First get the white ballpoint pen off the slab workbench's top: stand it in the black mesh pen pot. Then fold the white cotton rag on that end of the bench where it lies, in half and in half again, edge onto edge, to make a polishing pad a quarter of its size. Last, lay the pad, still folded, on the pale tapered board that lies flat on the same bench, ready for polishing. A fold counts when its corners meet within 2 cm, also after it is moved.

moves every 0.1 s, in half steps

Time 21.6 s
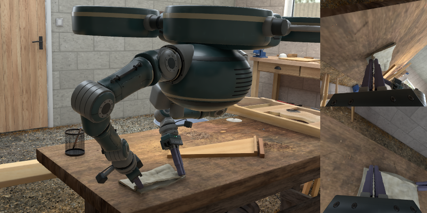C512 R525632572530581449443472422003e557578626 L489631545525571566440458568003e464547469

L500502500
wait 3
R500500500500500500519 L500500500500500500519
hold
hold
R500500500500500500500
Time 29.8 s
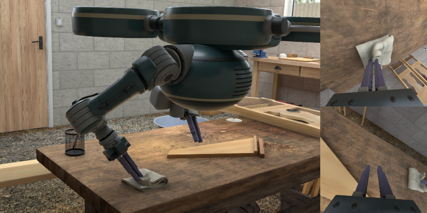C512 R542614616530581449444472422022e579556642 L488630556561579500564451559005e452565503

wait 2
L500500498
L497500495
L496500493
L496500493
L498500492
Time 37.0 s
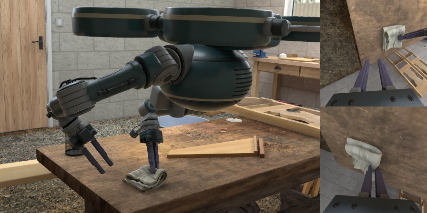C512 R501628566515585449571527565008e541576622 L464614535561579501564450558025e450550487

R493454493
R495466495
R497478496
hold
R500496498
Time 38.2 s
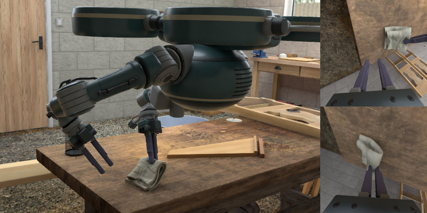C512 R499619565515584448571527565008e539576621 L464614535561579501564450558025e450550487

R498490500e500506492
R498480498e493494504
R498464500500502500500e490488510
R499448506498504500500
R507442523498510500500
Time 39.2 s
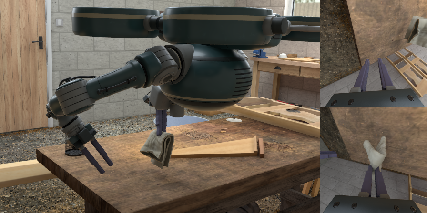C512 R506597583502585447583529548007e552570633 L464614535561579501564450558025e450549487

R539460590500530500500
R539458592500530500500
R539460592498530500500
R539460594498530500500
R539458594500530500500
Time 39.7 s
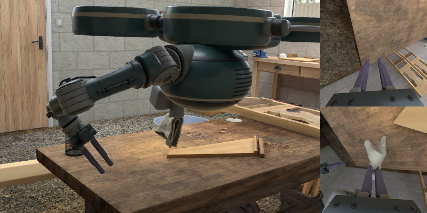C512 R516586607486584448593530523007e576558642 L464614535561579501564450558025e450549487

R537458593500530500500
R537460593500530500500
R539460592500530500500
R539460592500532500500e551436490
R537462593500532500500e535458489
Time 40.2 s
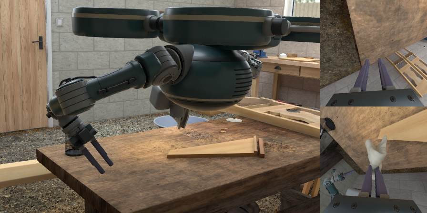C512 R527575632472584454595530497007e594541641 L464614535562579501564450558025e450549487

R540470588502532500500e520500488
R545482583502534500500e515526485
R551506573500540502500e518544476
R558530564498546500500e526548466
R566552556498552500500e535552452
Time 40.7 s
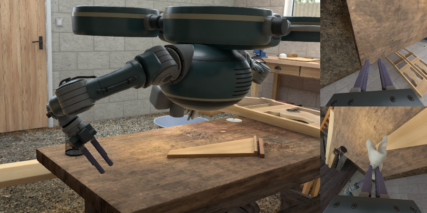C512 R540573653456583466588533466007e599547636 L464614535561579501564450558025e450549487

R571564551500554500500e542546443
R575572548500556500500e544534436
R575572548500556498500e537526440
R577572550500556498500e525530444
R575570546502556500500e516534448
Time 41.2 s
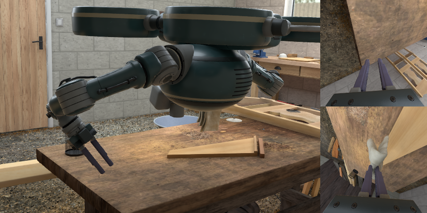C512 R557588665445583488565533431007e609556621 L464614535561579501564450558025e450549487

R569564541500550500500
R558554535500542500500
R542540526500532500500
R527528515500522500500
R514514507
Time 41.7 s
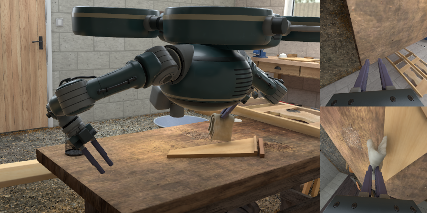C512 R572601675444582509535534413007e610561614 L464614535561579501564450558025e450549487

R504504501500504500500
R500500500
hold
hold
hold
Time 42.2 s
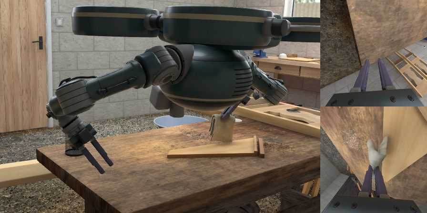C512 R573602675444582511533534412007e610561613 L464614535561579501564450558025e450549487

hold
hold
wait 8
R501504496
R504510489
R508518480500502500500
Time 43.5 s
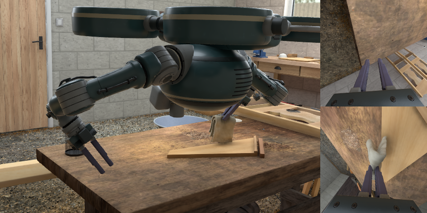C512 R574604673444582511533534412007e610562612 L464614535561579501564450558025e450549487

R511526471
R515534462
R516538458
R516542458
R514544458
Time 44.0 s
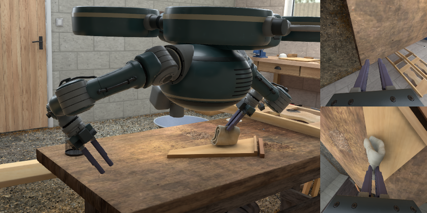C512 R578614663444582512533534412007e610566602 L464614535561579501564450558025e450549487

R513542463
R514540467
R513538473
R509538476
R506534480
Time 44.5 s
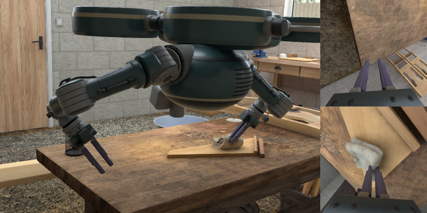C512 R580623656444582511533534412007e609569594 L464614535561579501564450558025e450549487

R505526485
R504518489
R503512493
R502506498
R502502498
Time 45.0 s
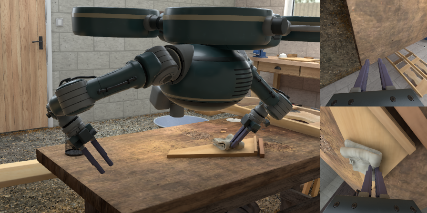C512 R581628653444582512533535412007e608571591 L464614535561579501564450558025e450549487

hold
hold
R500502500498500500523
hold
hold
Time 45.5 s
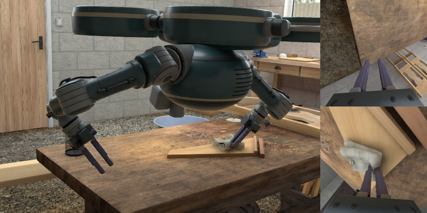C512 R581628653444582511533534412010e608570592 L464614535561579501564450558025e450549487

hold
R500500500
hold
hold
R504494499
R508488498
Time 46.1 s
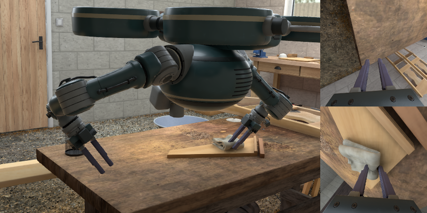C512 R582628653444582511533534412030e608570592 L464614535561579501564450558025e450549487

R512478498
R518466496
R522452496
R520442496
R516442497
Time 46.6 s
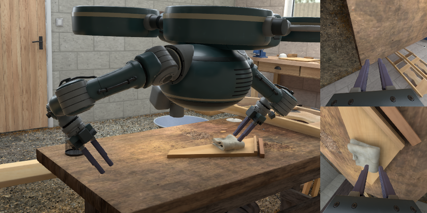C512 R586617652444582511533534412030e612566590 L464614535561579501564450558025e450549487

R512448498
R508460498500500500500
R504474499
R502488500
hold
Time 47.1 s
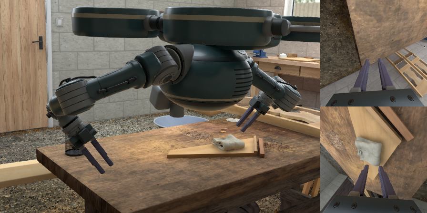C512 R588608651445582511533534412030e614562590 L464614535561579501564450558025e450549487

hold
hold
R493504505497500495506
R486510513494500489500e495508524
R476516525489500478500e491510545
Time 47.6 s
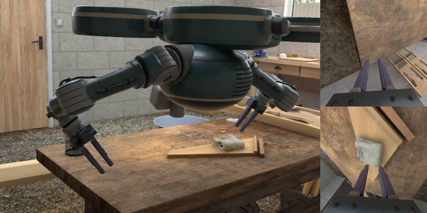C512 R586609653449586508535529411030e614563592 L464614535561579501564450558025e450549487

R466522535483500469500e492498571
R456526546478498460500
R451528551474498454500 L500500500
R455524548477500456500e468454623
R465520538482500463500e460450606
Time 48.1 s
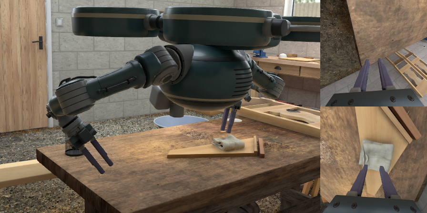C512 R576615664482598490541498409036e609557619 L464614535561579501564450558025e450549487

R475516526487500474500
R485508517493502485500
R494502509496502493500
R498502502500500498500
hold
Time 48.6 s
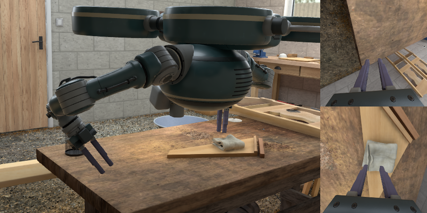C512 R572617669496598483539486409036e603550631 L464614535561579501564450558025e450549487

hold
R500506502
R500514502
R498526502
R499534504
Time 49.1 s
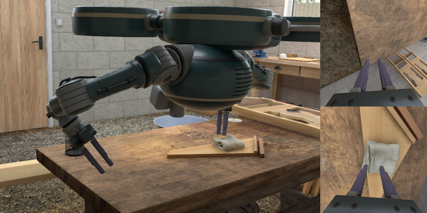C512 R572622669496598483539486409036e602551632 L464614535561579501564450558025e450549487

R499536504
R499532504
R500522502
R500514500
hold
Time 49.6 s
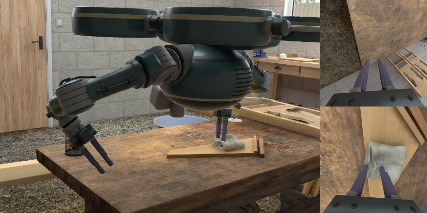C512 R572628670496598483539486409036e599554632 L464614535561579501564450558025e450549487

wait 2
R500500500500500500490
R500500500500500500490
R500500500500500500490
hold
R500500500500500500490
R500500500500500500490
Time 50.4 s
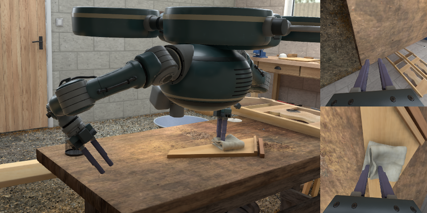C512 R572628669496598483539486409026e599554632 L464614535561579501564450558025e450549487

R500500500500500500490
R500500500500500500490
R500500500500500500490
R500500500500500500492
R500502500500500500494
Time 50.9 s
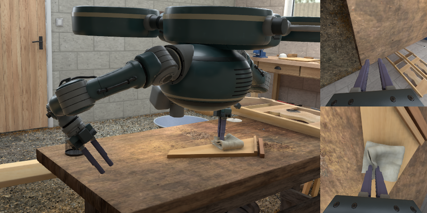C512 R572628669496598483539486409008e600554632 L464614535561579501564450558025e450549487

hold
hold
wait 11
R502492498
R504482491
R508470480502500500500
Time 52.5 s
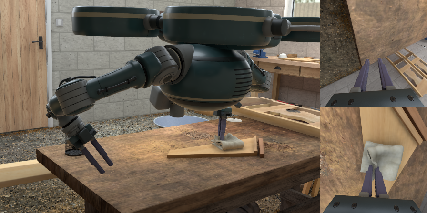C512 R573626669496598483539486409006e601553631 L464614535561579501564450558025e450549487

R512460467504500501500
R518454456507500505500
R524452446509500506500
R527460442511500506500
R528470437515500505500e535528401
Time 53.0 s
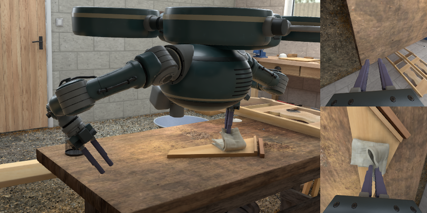C512 R577615657492599492540495408006e613554615 L464614535561579501564450558025e450549487

R530484435516500507500e521536392
R529498433516500507500e507540382
R526508438513500505490e494534389
R523514444511500506500e483530397
R519518453509500504500e474526413
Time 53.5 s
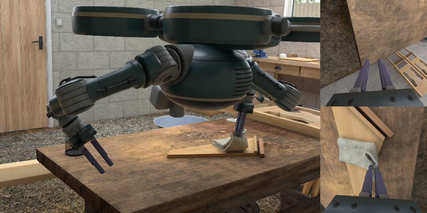C512 R585614640486599506539510409006e614563586 L464614535561579501564450558025e450549487

R518522458509500502500e468526423
R515522464507500503500e467520435
R513520471505500503500e473510448
R508514480504500501500e480506463
R505508487e485508476
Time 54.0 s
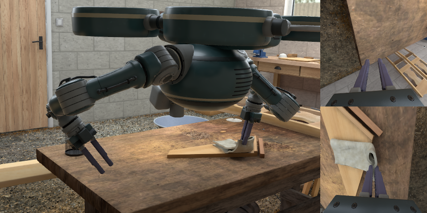C512 R589619631484598511539517409005e606567570 L464614535561579501564450558025e450549487

R503502493e490506490
hold
hold
hold
hold
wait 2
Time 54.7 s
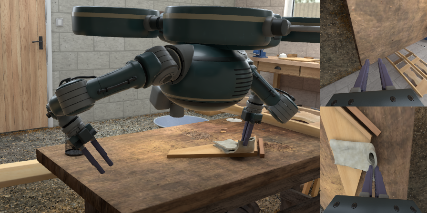C512 R589619630484598511539517409005e605568569 L464614535561579501564450558025e450549487

Re512486498
Re522474500
R500500500502500502500e522470498
R500502498505498505500e504486489
R500504498508496511500
